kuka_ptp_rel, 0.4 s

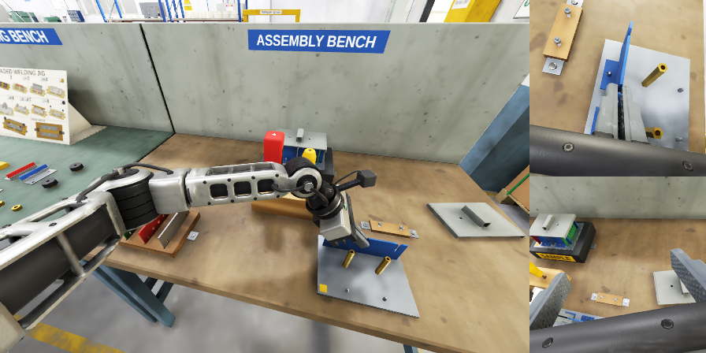R joints 9 71 48 125 -93 94 15, 376 -398 342, 83 15 -54, 17 -98 0, 110. L joints 72 6 -85 88 -92 51 -24, 373 -191 54, -11 -69 -72, -99 17 -1, 3. Torso joints 385. Base. Camera 126 4 420, 78 4 -63, 5 -100 0

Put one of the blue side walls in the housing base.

L: PTP_REL {A1 -0.07, A2 -0.24, A3 0.18, A4 -0.78, A5 1.05, A6 0.74, A7 -1.14}
L: GRIP(33.9)
